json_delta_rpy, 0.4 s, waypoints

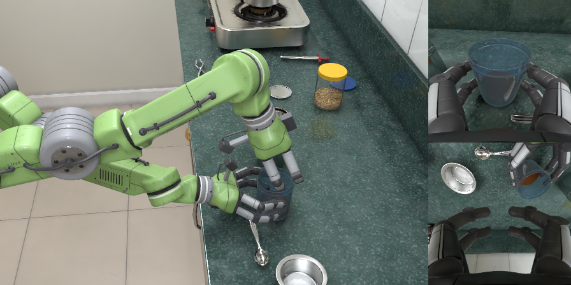R 792 -166 201, 40 2 -92, -4 100 0, 26, tips 18 -21 131, 18 21 130, -18 21 130, -18 -21 130. L 794 -74 49, 96 5 -26, 6 -100 0, 75, tips 18 44 147, 18 -46 147, -18 -44 147, -18 43 146. Camera 573 -867 864, 9 77 -63, 99 -11 0

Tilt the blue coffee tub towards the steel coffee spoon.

{"right": {"position": {"x": -0.1, "y": 0.1, "z": 0.1}, "thumb": {"thumb_x": 0.0, "thumb_y": -0.1, "thumb_z": -0.3}, "index": {"index_x": 0.0, "index_y": 0.1, "index_z": -0.1}, "middle": {"middle_x": 0.0, "middle_y": 0.1, "middle_z": -0.1}, "ring": {"ring_x": 0.0, "ring_y": -0.1, "ring_z": -0.1}}, "left": {"position": {"x": -13.7, "y": 6.4, "z": 21.3}, "rotation": {"roll": 2.0, "pitch": -0.8, "yaw": 0.2}, "grip": 0.45, "thumb": {"thumb_x": 0.0, "thumb_y": -17.7, "thumb_z": -2.2}, "index": {"index_x": 0.0, "index_y": 27.1, "index_z": -4.0}, "middle": {"middle_x": 0.0, "middle_y": 28.5, "middle_z": -5.0}, "ring": {"ring_x": 0.0, "ring_y": -27.3, "ring_z": -5.0}}}
